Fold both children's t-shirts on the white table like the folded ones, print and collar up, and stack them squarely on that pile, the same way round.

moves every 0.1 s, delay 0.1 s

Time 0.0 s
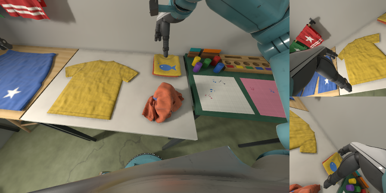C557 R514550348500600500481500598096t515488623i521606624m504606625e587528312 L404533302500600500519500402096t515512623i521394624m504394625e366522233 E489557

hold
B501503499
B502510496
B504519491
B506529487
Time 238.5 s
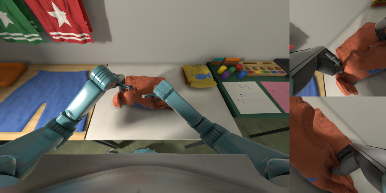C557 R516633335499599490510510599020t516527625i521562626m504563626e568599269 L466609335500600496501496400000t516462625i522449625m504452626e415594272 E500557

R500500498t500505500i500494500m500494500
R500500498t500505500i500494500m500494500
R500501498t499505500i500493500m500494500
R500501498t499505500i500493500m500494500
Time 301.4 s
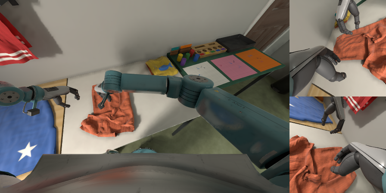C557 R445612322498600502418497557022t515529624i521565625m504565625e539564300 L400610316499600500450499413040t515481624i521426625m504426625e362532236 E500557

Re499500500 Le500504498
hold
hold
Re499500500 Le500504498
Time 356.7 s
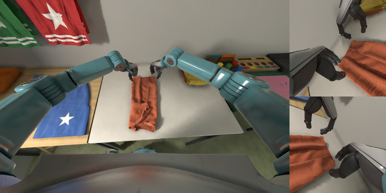C557 R515618374500600500446500584041t515520624i521575625m505577625e577562301 L478618369500600500464500407034t515478624i521428626m504429625e414563298 E500557

R497507505500504500500t500503500i500497500m500499500 L504507511
R497507505500503500500t501515497i500490498m500496499 L504507509
R497507504500502500500t500501500i500499500m500498500 L504507508
R497508504i500502500 L503509507
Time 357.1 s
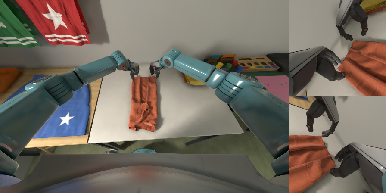C557 R514621376500600500451500587032t515524624i521570625m505573625e574563301 L480621373500600500464500407034t515478624i521428626m504429625e420564300 E500557

R497510504 L503510506
R497511504 L502511505
R497511503 L502511504
R498510503 L501510503
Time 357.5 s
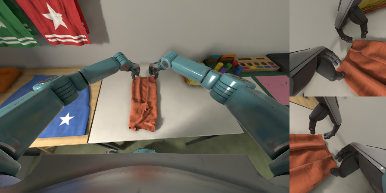C557 R513625378500600500451500587034t515523624i521571625m505572625e570564302 L481625376500600500464500407034t515478624i521428626m504429625e424565300 E500557

R498509502 L501509503
L501505502
hold
R500500500
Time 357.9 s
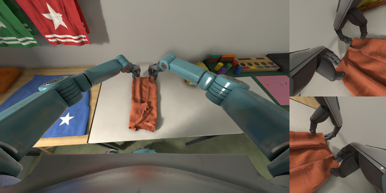C557 R512628378500600500451500587034t515523624i521571625m505572625e567565301 L482628377500600500464500407034t515478624i521428626m504429625e427566300 E500557

hold
R500501500 L500501500
R499507500 L501506500
R498512501 L501512501
R497513501 L501513501
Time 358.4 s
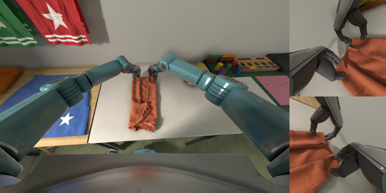C557 R512630379500600500451500587034t515523624i521571625m505572625e566566301 L482630377500600500464500407034t515478624i521428626m504429625e427567300 E500557

R498510501 L502511500
R499506500 L501506500
hold
hold
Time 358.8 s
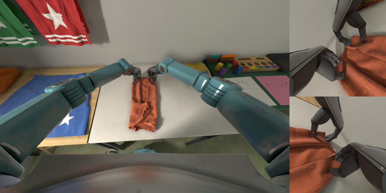C557 R511634379500600500451500587034t515523624i521571625m505572625e563567301 L482634378500600500464500407034t515478624i521428626m504429625e430568300 E500557

L500501500
R500501500 Li501500499
R500502500 L500502500
Rt500499500 L500503500
R500502500
Rm499500500
R500503500
Li500501501m500499500
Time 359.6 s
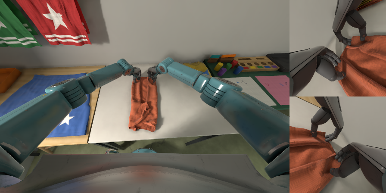C557 R511634379500600500452500587034t515522624i521571625m504571625e563567301 L482634378500600500464500407034t515478624i522429625m504429625e430569300 E500557

R500502499 L500503500
hold
Li499500500
Rm500500501 Lm499498501
Rt501502500i500498500m500498500 Lt500497500i500504500m500501501
R501503499t500504500i500496500m500495500 L499502499t500495500i500505500m500504501
R501503498t500504500i500496500 L499503498i500506500
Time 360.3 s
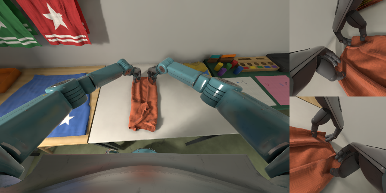C557 R511634379500600500451500587034t515522624i521571625m504571625e563568301 L483634378500600501464501407033t515478624i521430626m504430625e430569300 E500557

R502503498t500504500i500496500m500495500 L499503497t500495500i500506500m500505500
R502503498t500504500i500496500m500495500 L498503497t500495500i500506500m500505500
R502503498t500504500i500496500m500495500 L498504497i500506500m500505500
R502503497t500504500i500495500m500495500 L498504497t500495500i500507499m500505500
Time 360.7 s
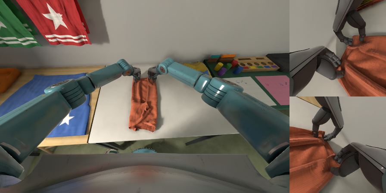C557 R511634378500600500451500587025t515526624i521566625m504565625e564568301 L482634377500600501464501407022t515472624i521436626m504435625e429569299 E500557

R502503497t501504500i500495500m500495500 L498503497t500495500i500507499m500505500
R502503498t501504500i500495500m500495500 L497504497t500495500i500507499m500505500
R502504498t500504500i500495500m500495500 Lt500495500m500505500
R502504498t500504500i500495500m500495500 L497504497t500494500i500505500m500505500
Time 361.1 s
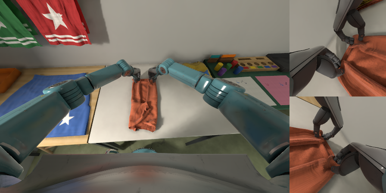C557 R511634377500600500451500587015t515530624i521561626m504560625e566568300 L482634376500600501463501407011t515468625i521443625m504441625e428569299 E500557

R503503497t500505500i500494500m500494500 Lt500494500i500505500m500505500
Rt500505500i500494500m500494500 L497504497t500493500i500506500m500505500
R503504498t500505500i500493500m500494500 L497504497t499492499i500508499m500506500
R503504497t500506500i500492499m501493499 L497505497t499490499i500505499m500506500
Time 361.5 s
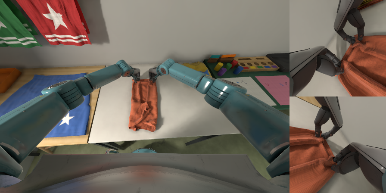C557 R512634377500600501451499587007t515534625i521556626m504555626e567568300 L482634375500600501463501407005t516465626i522445627m504445626e427569299 E500557

Rt500507500i500491498m501498499 Lt499496498i499503498m500507499
Rt500505499i499494498m500496498 Lt500489496i499509497m500504498
R502504500t501518494i498487495m500491496 L498504499t502476491i498517493m501508496
Rt503529487i497479490m501487494 L498504499t504464484i497524489m501510494
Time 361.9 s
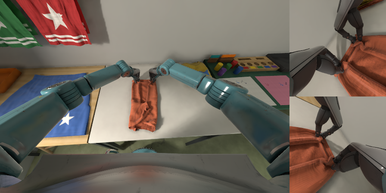C557 R512634376500600501451499587003t515535626i522552626m504554626e568569300 L482634375500600501463501407000t515464626i521448626m504450626e426570299 E500557

Rt504537482i497474487m502484493 Lt504460481i495525487m501511493
hold
Rm501486492
Lm502509495
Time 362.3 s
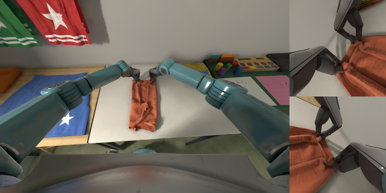C557 R512634376500600500451500587000t515536625i521551626m502550626e568569300 L482634375500600500463501407000t515462626i522448626m503452624e426570298 E500557

Rt504537482m503488493
hold
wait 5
R502502499 L497503499
R501498495 L497499496
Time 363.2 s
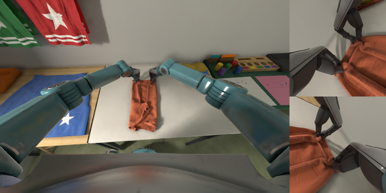C557 R512634376500600500451500587000t516537625i521551626m505550626e568569300 L482634375500600500463501407000t515462626i522448626m502453624e426570298 E500557

R501493492500501500500 L497493493
R501488490500501500500 L498488491
R501485489 L499485489
R500483488 L499484488
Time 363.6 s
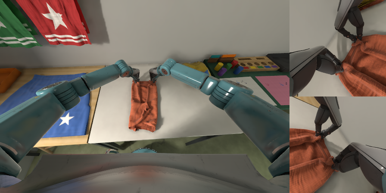C557 R512631373500600500452500588000t516537625i521551626m505550626e572568299 L481631372500600500464500407000t515461625i522448626m503454623e422569298 E500557

R500482488 L499483488
R499481487 L500482487
R499481486 L500481486500501500500
R500481484 L499481485
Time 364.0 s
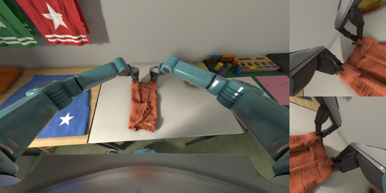C557 R512624367500600500452500588000t516537625i521551626m505550626e578567298 L481624366500600500464500407000t515461625i522448626m503454623e416568297 E500557

R500482484499501500500 L500482486
R500489490 L500488491
hold
hold
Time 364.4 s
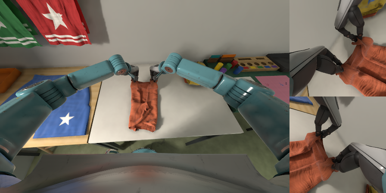C557 R512616362500600500453500588000t516537625i521551626m505550626e583566297 L481617361500600501463501407000t516461625i522448626m503454623e412567296 E500557

hold
R500500500
hold
R499495496 L501495496
R498486489501499500500 L502486489499501500500
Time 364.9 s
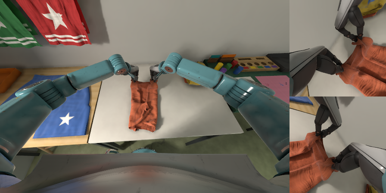C557 R512616362500600500453500588000t516537625i521551626m505550626e583565297 L481616361500600500463500407000t516461625i522448626m503454623e412566296 E500557

R498480484e511492499 L501480484e490491500
R499480481 L501480481e489491499
R500483480 L500483481e489494498
R500485480 L500485481500501500500
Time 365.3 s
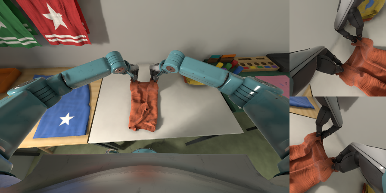C557 R512609356500600501452499588000t516537625i521551626m505550626e587563297 L482610355500600500462500407000t516461625i522448626m503454623e408564296 E500557

R500487480500501500500 L499487481
R499488480 L499488480
R499491479 L499490480
R499494479 L500493480
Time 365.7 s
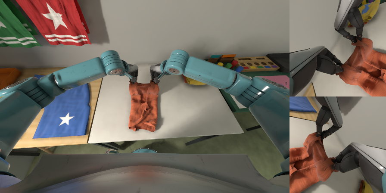C557 R512603347500600501453499588000t516537625i521551626m505550626e590562296 L481603346500600500462500408000t516461625i522448626m503454623e405562294 E500557

R500497479 L500496480499501500500
R500499479499501500500 L500499480
R500501479 L500502480
R500504479 L499504480
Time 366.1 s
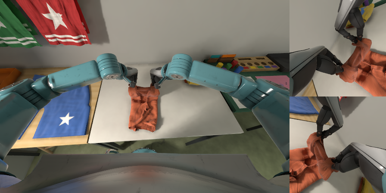C557 R511602338500600501454499589000t516537625i521551626m505550626e593563294 L481601338500600500461500408000t516461625i522448626m503454623e402563293 E500557

R500507479 L499506480
R499508480e503504496 L499508481e495503495
R499510480e503505496 L500511481500501500500
R500512480500501500500e502507494 L500513481
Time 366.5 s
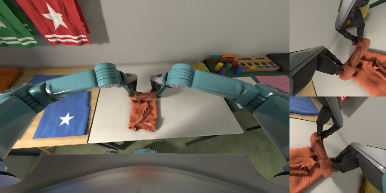C557 R511604329500600501454499589000t516537625i521551626m505550626e594565292 L481604329500600500461500408000t516461625i522448626m503454623e400565290 E500557

R500514481 L499514481
R500515482 L499514482
R500516482 L500515483
R500517483 L500516484
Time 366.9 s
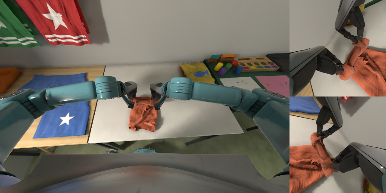C557 R511610320500600501455499589000t516537625i521551626m505550626e595569289 L481609321500600500460500408000t516461625i522448626m503454623e398569287 E500557

R499516484499501500500 L500516484499501500500
R499516485 L500516485
R500512488 L499513489
R500506494 L499506495
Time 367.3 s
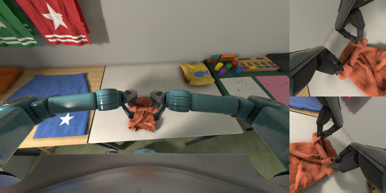C557 R511617313500600500456500590000t516537625i521551626m505550626e595574285 L481616314500600499459499409000t516461625i522448626m503454623e397573283 E500557

hold
L500500500
R500500500
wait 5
R500503498502500500500 L500503498503500500500
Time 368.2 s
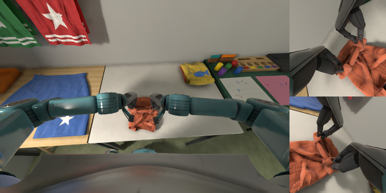C557 R511618312500600500456500590000t516537625i521551626m505550626e596575284 L481618313500600499459499409000t516461625i522448626m503454623e397574282 E500557

R500505495504500501500 L499506495505500499500
R501508492505501502500 L499509492505500498500
R501510491506501503500 L499510492506501498500
R500511492506500503500 L500512492507501497500i496527486
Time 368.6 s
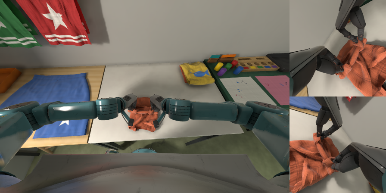C557 R511620310498600505456495590000t516537625i521551626m505550626e596577282 L481620311502600505459505409000t516461625i522448626m503454623e396576280 E500557

R500512493506500503500 L499512493507500497500
R500512494506500503500 L499512494505500497500
R500510495505500502500e503504492 L500510495504500498500e497504492
R500506497 L500506497503500499500e499502497
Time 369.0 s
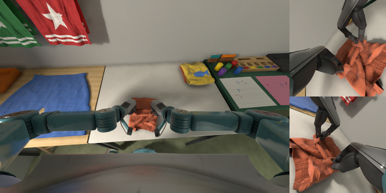C557 R511625307494599514457485589000t516537625i521551626m505550626e599581276 L481625309506599514459515410000t516461625i522448626m503454623e394580274 E500557

hold
hold
hold
hold
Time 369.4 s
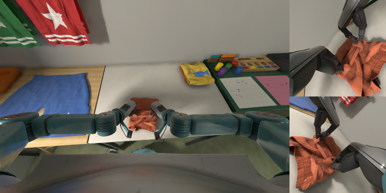C557 R511626307493598516457483589000t516537625i521551626m505550626e599581275 L481626308507598516459518410000t516461625i522448626m503454623e393580273 E500557

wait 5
R500500499t504536482 L500500499t504463481i496526487m502506496
R500499497t502525489i498485493m500495496 L500499497t502474488i497516492m501500498
R500499496t500504497i500503499m499510500 L500499496t500497496i499498498m500488501
R501499496t500489499i499516500m500514500 L500499496t499513499i498485500m500480502
R501499497t499486500i499518500m500519500 L500499496t499518500i494482499m501485501
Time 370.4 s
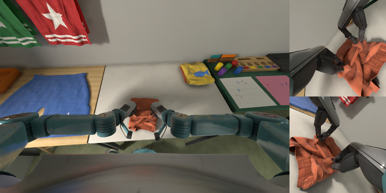C557 R511626306493598516457483589000t516538625i522552626m504552626e599581275 L481626307507598516459518410000t516459624i527449626m503450623e393580273 E500557

R500499497t500484500i499518499m500514499 L500499496t500519501i497483500m502485502
R500499496t500493500i500508499m500507499 L500499497t500508500i499492500m501492501
R500498496t500498500i500501500m500501500 L500498497t500502500i500498500m500496501
R501497497 L501497497t500499500i500501500
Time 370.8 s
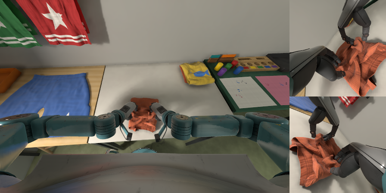C557 R511626304493598516457483589032t515523624i521571625m504570625e599582274 L481626305507598516459518410032t515477624i521430625m504431625e393580272 E500557

R500496498t500501500 L501495498
R500494499t500501500 L500493499
R500491500 L500491500
R500488502 L500489502
